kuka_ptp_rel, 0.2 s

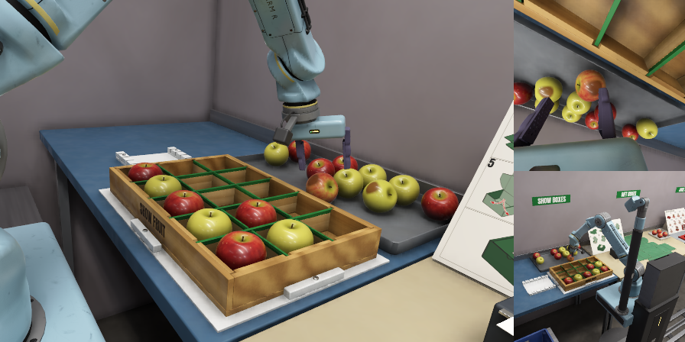R joints -19 42 -1 96 -21 37 -23, 619 155 94, 21 -6 -98, -62 76 -18, 72. Torso joints 486. Base. Camera 106 -357 299, 58 75 -30, 80 -59 8

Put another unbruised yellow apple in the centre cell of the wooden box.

PTP_REL {A1 -0.30, A2 3.56, A3 -0.78, A4 -6.19, A5 0.49, A6 -2.86, A7 2.20}
